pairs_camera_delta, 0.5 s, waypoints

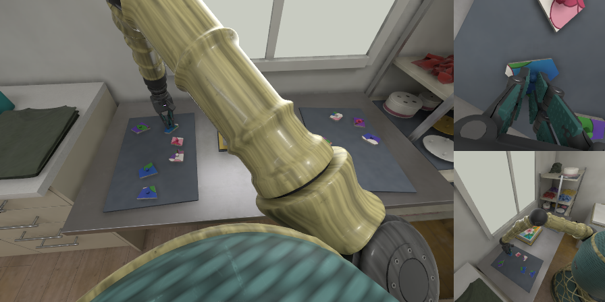R -277 -135 914, 0 64 77, -87 38 -32, 12. Base. Head -32 50. Camera 1430, 0 -64 -77

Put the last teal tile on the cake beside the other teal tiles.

position x=+9 y=-49 z=-57 rotation rx=+0.0 ry=+1.6 rz=+1.9 grip=-2 | base forward=+0 left=+0 turn_left=+0.0
